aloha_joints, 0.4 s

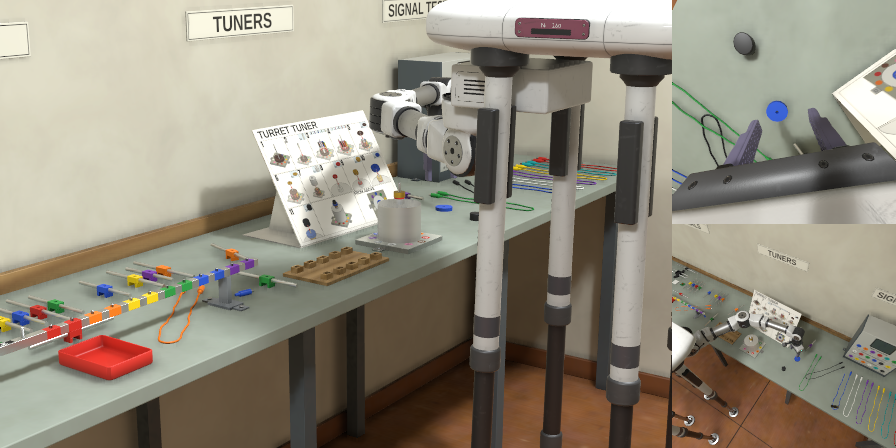R joints 23 94 90 61 86 92 127, 630 -525 102, -2 0 -100, 50 87 -1, 65. Torso joints 568. Base. Camera -783 1833 659, 58 -78 -24, -80 -60 -1
[0.395, 1.639, 1.576, 1.060, 1.492, 1.599, 2.210, 0.60, 0.568, 0.000, 0.000, 0.000]

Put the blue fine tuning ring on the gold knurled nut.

[0.504, 1.559, 1.624, 0.880, 1.541, 1.520, 2.275, 0.60, 0.568, 0.000, 0.000, 0.000]
